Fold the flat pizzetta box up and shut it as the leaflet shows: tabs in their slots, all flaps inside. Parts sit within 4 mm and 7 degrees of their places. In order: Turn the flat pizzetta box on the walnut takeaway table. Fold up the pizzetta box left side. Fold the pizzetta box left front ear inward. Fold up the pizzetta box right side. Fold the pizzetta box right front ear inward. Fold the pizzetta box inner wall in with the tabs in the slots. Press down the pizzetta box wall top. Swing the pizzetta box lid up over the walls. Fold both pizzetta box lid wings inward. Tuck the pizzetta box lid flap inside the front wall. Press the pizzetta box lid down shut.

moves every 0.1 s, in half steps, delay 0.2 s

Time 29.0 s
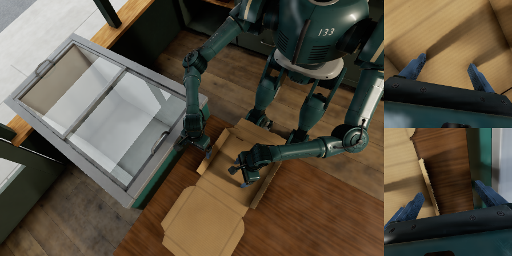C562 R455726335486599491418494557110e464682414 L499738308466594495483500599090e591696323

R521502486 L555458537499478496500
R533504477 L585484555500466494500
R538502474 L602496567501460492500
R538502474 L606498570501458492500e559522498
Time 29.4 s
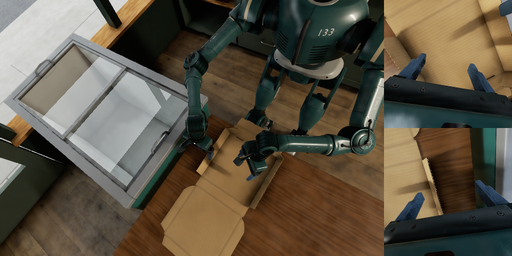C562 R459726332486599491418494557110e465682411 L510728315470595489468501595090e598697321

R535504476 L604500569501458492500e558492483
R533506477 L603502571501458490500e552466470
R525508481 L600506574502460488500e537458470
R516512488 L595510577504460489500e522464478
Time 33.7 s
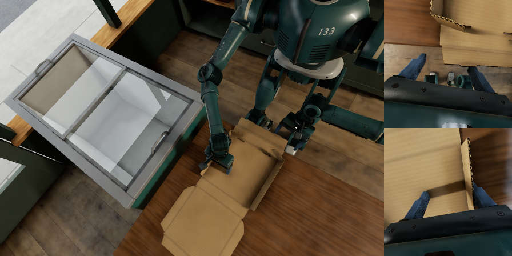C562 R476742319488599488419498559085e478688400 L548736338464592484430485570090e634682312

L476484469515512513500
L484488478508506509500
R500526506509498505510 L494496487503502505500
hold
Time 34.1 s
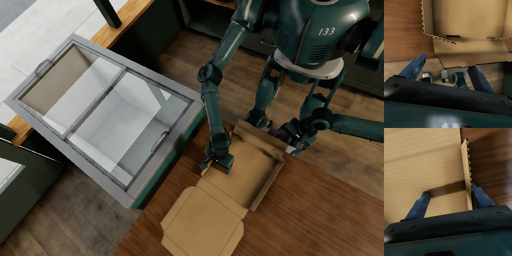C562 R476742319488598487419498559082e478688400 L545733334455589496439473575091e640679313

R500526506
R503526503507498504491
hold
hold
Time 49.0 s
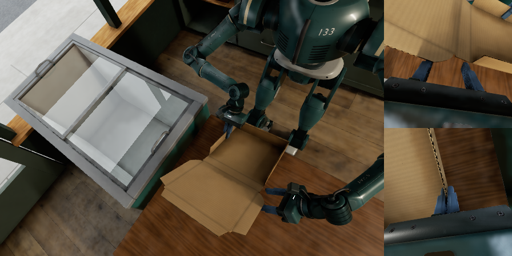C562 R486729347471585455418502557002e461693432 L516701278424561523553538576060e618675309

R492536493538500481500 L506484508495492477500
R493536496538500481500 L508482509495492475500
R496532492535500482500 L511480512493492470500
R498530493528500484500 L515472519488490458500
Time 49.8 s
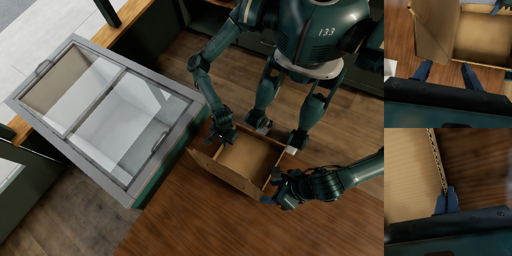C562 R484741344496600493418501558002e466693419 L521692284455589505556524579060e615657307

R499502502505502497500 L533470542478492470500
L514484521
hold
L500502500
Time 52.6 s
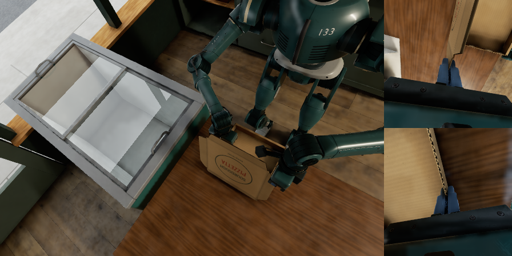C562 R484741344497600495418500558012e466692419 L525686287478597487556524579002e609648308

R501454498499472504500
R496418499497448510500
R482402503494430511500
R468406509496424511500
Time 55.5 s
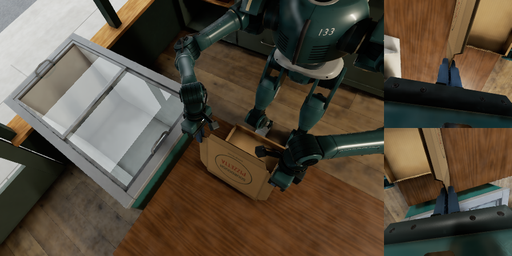C562 R466686329495596474444475421003e460660413 L525686287478597487556524579002e609648308

R503502503499516496500 L501502503501482504500
R510504509495548490500 L505502510505452510500
R513504513490570486500 L505504516510430514500
R515504511490576484500 L505504518512424516500
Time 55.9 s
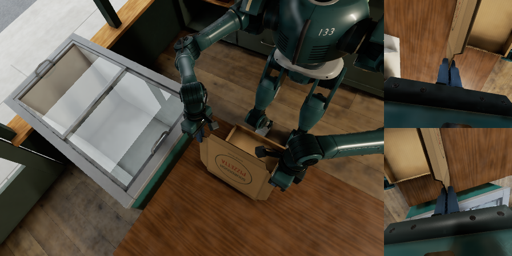C562 R467686329494596473436476427002e459661414 L525686288477596486547524585002e611649308

R518504508491578482500 L502504520512422516500
R520504504489580482500 L498504518512420516500
R518504502489580482500 L494504519512420516500
R520504498489580482500 L492502518512420516500
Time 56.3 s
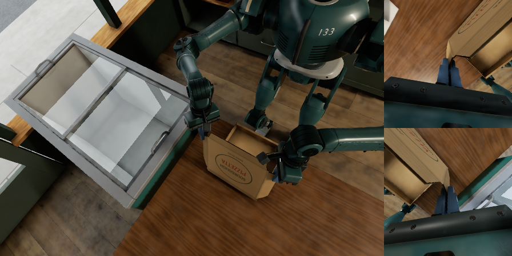C562 R470687332489595470405481474002e459664415 L526687292476595480493519598002e613649308

R520502496489580482500 L490502518512420516500
R521502494490580484500 L489502515512420516500
R520502492489580482500e511492480 L485502514512420516500
R516500488489580482500e511482480 L484500512512420516500e473490506
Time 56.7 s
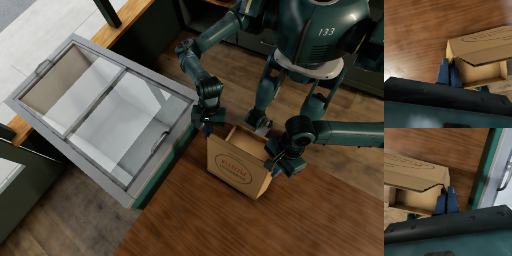C562 R474688332483594470405493532002e461666412 L525688295478594474438507578002e610650308

R513500487490574484500e511478480 L482500509510426516500e473492506
R511500487492564487500e513482479 L486500506508436513500
R508500488492556487500e509480484 L486500504506444513500
R507500490493552489500e508484488 L487500502506448513500
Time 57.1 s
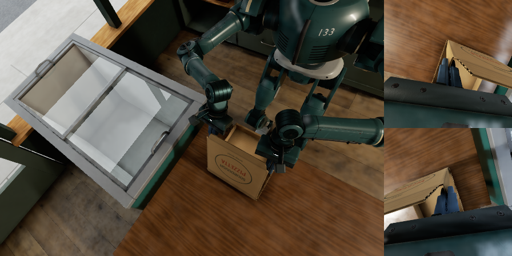C562 R477688329478594474436506577002e463662408 L521688298483594471406494534002e604648309

R501500496497518495500 L494500500503482505500
R493502508506462506500 L508500496494540492500
R488502517512420514500 L519502493488580486500
R484502518513406517500 L522502490485594482500
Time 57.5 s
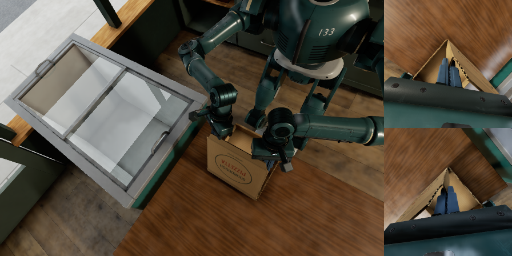C562 R478687328476594476453511588002e463659407 L520688298485594471402489515002e603649310

R481500513513406517500 L519500487485594481500
R480500510513406517500 L516500484485594481500
R483500507510426514500 L511500485488574486500
R492500504506462508500 L507500492494538494500
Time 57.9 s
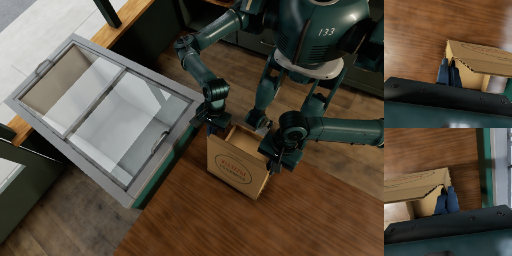C562 R474688331482594471408494539002e459658415 L524688296479594474433506574002e610649308

R497500501502490501500
R500502500
hold
R500500500500502500534
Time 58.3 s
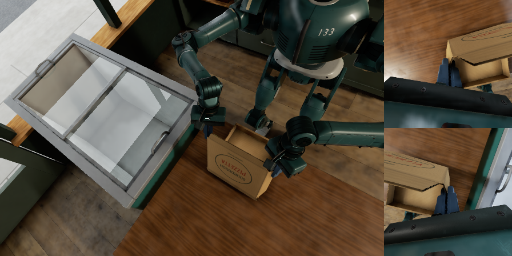C562 R473687332485594470402488513002e458658416 L525688294477594476454511588002e612649308

hold
R500498500
R502496501
R503490503501500498500
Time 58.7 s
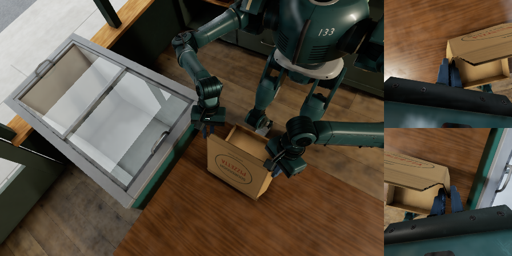C562 R473687332484594470402488514022e458658416 L525688294477594476454511588002e612649308

R506464513502502494500
R508440521504510487500
R505450518508530469500
R499478508512546449500
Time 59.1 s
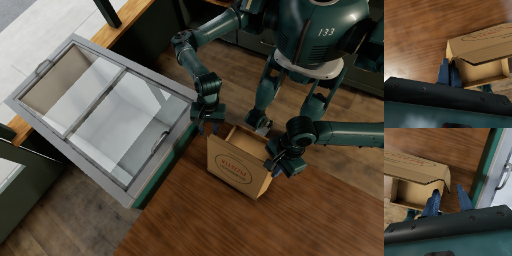C562 R474680335488595472402493517036e458655416 L525688294477594476454511588002e612649308

R497492501513554439500
R498492499514556437500
R498490499514556437500
R498488499514556437500
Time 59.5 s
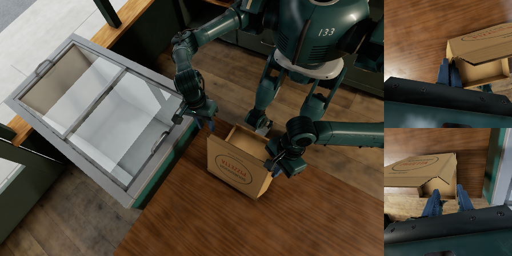C562 R474677336520596479420528552036e459656415 L525688294477594476454511588002e612649308

R497486497516558438500
R496486494516556438500
R494484494514556437500
R491484495514556437500
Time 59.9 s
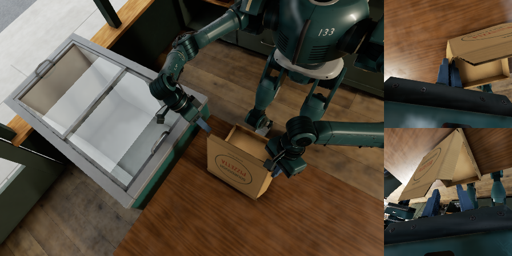C562 R473674335552581473467548581036e458661416 L525688294477594476454511588002e612649308

R492484493513556439500
R490484493514556437500
R488482492514556437500
R491484489515552442500
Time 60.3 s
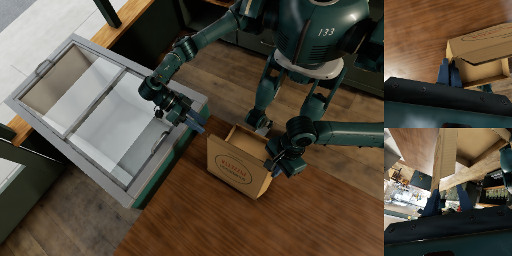C562 R471670334569555454525541588036e455670424 L525688294477594476454511588002e612649308

R513492479510534463500
R537502470
R550508462
R550510462
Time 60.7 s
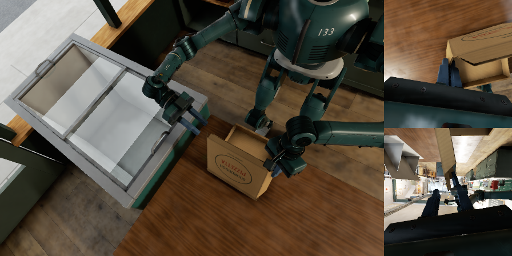C562 R474668329569540439556524579036e455675429 L525688294477594476454511588002e612649308

R550510462
R545510466
R530506478
hold
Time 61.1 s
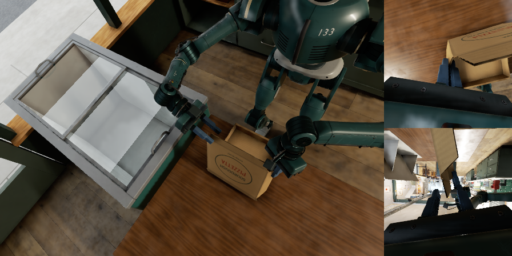C562 R484671321569540440555524580036e457676423 L525688294477594476454511588002e612649308

hold
hold
hold
R500500500501500498464
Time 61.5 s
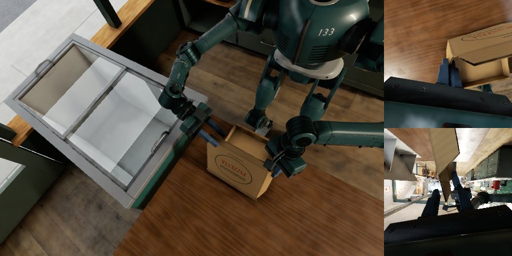C562 R485671320569540440555524580036e458677422 L525688294477594476454511588002e612649308

hold
R500500500500500500500
hold
hold
hold
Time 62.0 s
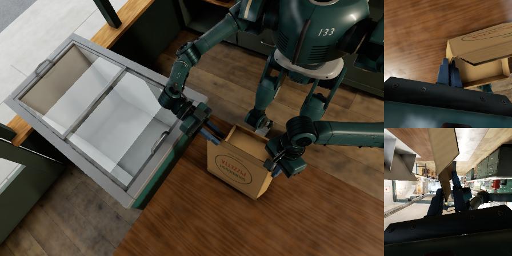C562 R486671320569540440556524580012e458677422 L525688294477594476454511588002e612649308

R501502503495500503500
R504504506476498517500
R507506511452498533500
R508510513440498542500
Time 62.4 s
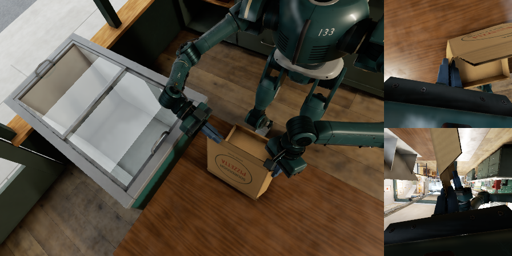C562 R485671320568539437556528578002e457678425 L525688294477594476454511588002e612649308

R509510511438496543500
R508512509437496545500
R508514509437496545500
R506516508437496545500
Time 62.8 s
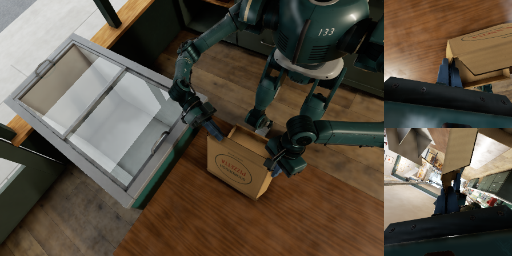C562 R487672322557528422540573555002e457687435 L525688294476594475454512588002e612649308

R504516506438496543500
R503516503438496543500
R504516501435496544500e558582498
R502516501435498544500e570582485
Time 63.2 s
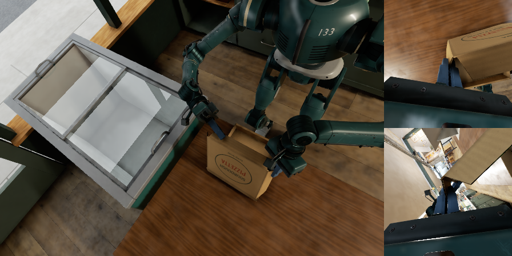C562 R487675324551508414511598515002e463700441 L525688295476594475454512588002e612649308

R501516498438498543500
R499514497443498538500
R502514501452498531500 L500502500
R510512514482498511500 L508506509494498504500
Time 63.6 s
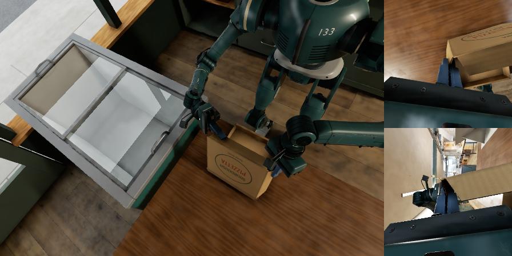C562 R487678323552486416479593471002e477715437 L525688295477594475454512588002e612649308

R522510530514498490500 L517512520487498508500
R528512538528496479500 L521516528484500512500
R529512541531496476500 L522518528484500512500
R527514540533496475500 L520522530483500513500
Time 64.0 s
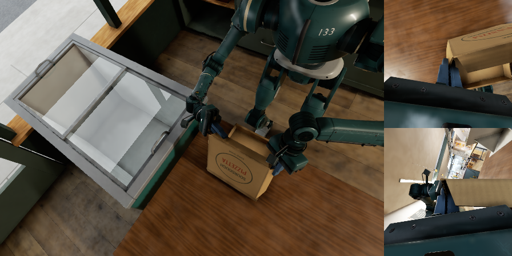C562 R490680327553482417474590465002e477717442 L527689297472591469453516587002e618651307

R527516540535496476500 L520522530483500513500
R526518538535498476500 L520524530483500513500
R524518535533498477500e474472542 L519524527484500512500
R514512521521498486500 L512516516491500508500
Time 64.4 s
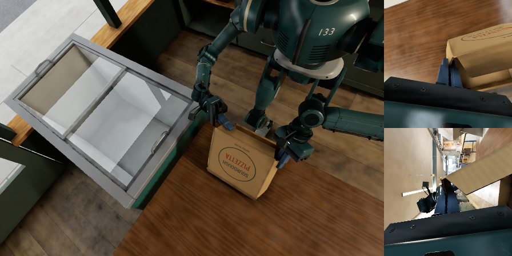C562 R496683335551494414491599488002e470710454 L532694303463582456451524584002e625654307

R506504508508498494500 L504506506
R500502500
hold
R500502500500498500540
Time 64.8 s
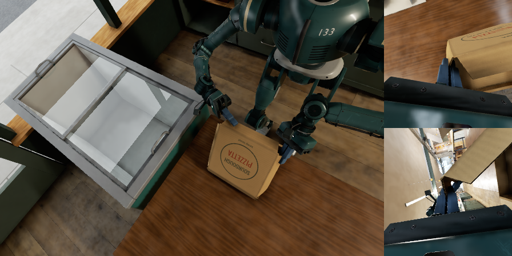C562 R499684339551500414500600500002e468708457 L534696306460577450450527582002e626656307

R502502501500498500540
R501500503498500499540
R501498509498500499540
R501498517500500500540
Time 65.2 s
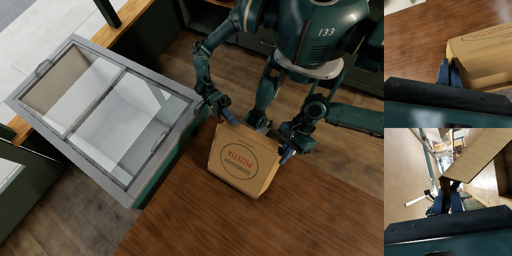C562 R499685339551500414500600500021e468709458 L534696306460577451450527582002e626656307

R498500537500500500540
R496500551501498503540
R490500545512490514538
R482500530522482528500
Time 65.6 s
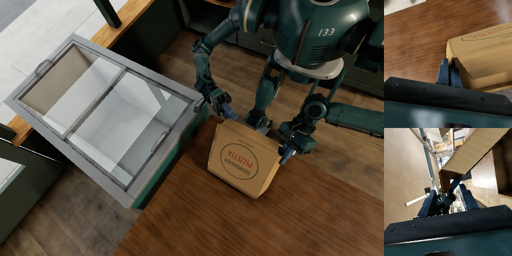C562 R499685345551500414500600500057e468707465 L534696306460577451450527582002e626656307

R472502516531476540500
R467504510536472545500
R461500510537470550500
R462500509537470550500
